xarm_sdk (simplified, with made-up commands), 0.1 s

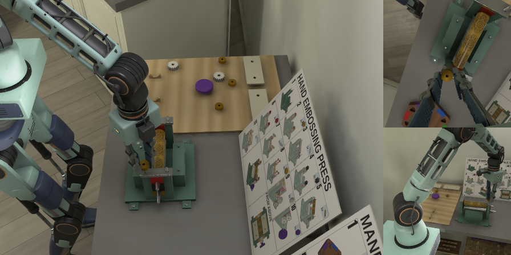R 440 -314 174, 0 0 -100, 77 64 0, 25. Base. Camera 575 -966 1046, -1 65 -76, 100 -2 -3
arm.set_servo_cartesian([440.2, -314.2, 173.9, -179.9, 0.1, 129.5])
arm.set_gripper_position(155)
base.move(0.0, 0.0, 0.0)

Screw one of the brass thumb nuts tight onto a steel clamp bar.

arm.set_servo_cartesian([440.2, -314.2, 165.9, -179.9, 0.1, 129.5])
arm.set_gripper_position(89)
base.move(0.0, 0.2, 0.0)
